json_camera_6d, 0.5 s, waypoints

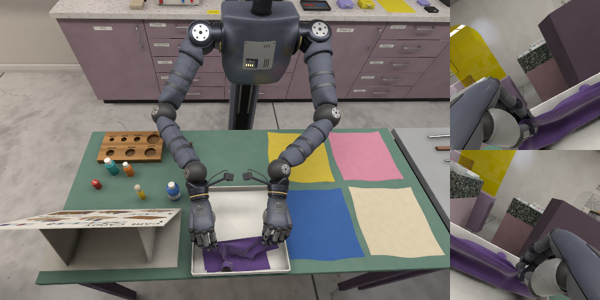R -35 285 735, 19 89 40, 5 40 -91, 0, tips 13 45 122, 21 55 125, 3 54 125, -12 49 119, -28 51 109. L 126 280 741, -19 91 38, -5 -40 92, 0, tips 18 -37 125, 21 -50 125, 4 -44 124, -13 -47 122, -28 -49 109. Base. Camera 826, 3 -59 -80
{"right": {"position": [-0.035, 0.285, 0.735], "rotation": [0.980, -0.197, -0.035, 0.048, 0.402, -0.914], "gripper": 0.000, "thumb": [0.013, 0.045, 0.122], "index": [0.021, 0.055, 0.125], "middle": [0.003, 0.054, 0.125], "ring": [-0.012, 0.049, 0.119], "little": [-0.028, 0.051, 0.109]}, "left": {"position": [0.126, 0.280, 0.741], "rotation": [-0.981, -0.153, -0.121, -0.051, -0.396, 0.917], "gripper": 0.000, "thumb": [0.018, -0.037, 0.125], "index": [0.021, -0.050, 0.125], "middle": [0.004, -0.044, 0.124], "ring": [-0.013, -0.047, 0.122], "little": [-0.028, -0.049, 0.109]}, "base": [0.000, 0.000, 0.000]}

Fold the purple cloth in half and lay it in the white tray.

{"right": {"position": [-0.035, 0.279, 0.740], "rotation": [0.980, -0.198, -0.035, 0.049, 0.401, -0.915], "gripper": 0.000, "thumb": [0.020, 0.074, 0.105], "index": [0.019, 0.035, 0.116], "middle": [0.005, 0.045, 0.120], "ring": [-0.012, 0.049, 0.119], "little": [-0.028, 0.051, 0.109]}, "left": {"position": [0.126, 0.275, 0.745], "rotation": [-0.980, -0.157, -0.126, -0.057, -0.383, 0.922], "gripper": 0.000, "thumb": [0.017, -0.058, 0.117], "index": [0.020, -0.038, 0.121], "middle": [0.004, -0.042, 0.123], "ring": [-0.013, -0.047, 0.122], "little": [-0.028, -0.049, 0.109]}, "base": [0.000, 0.000, 0.000]}
